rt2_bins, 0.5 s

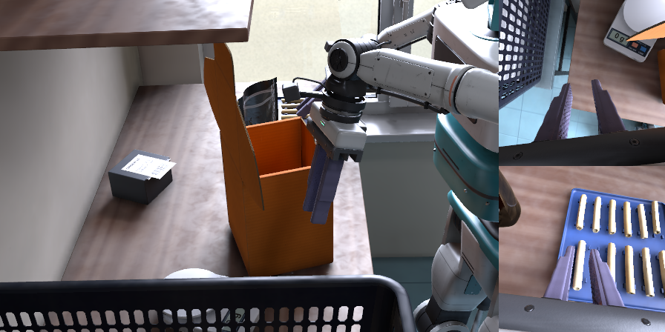R 302 -612 62, 69 -14 -71, -20 -98 0, 23. L 466 212 332, 27 11 -96, 8 -99 -9, 30. Base. Camera 693 1160 1045, -11 -84 -54, -98 17 -6

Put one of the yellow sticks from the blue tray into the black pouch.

0 123 128 99 128 128 126 210 128 128 128 128 128 128 195 128 128 128
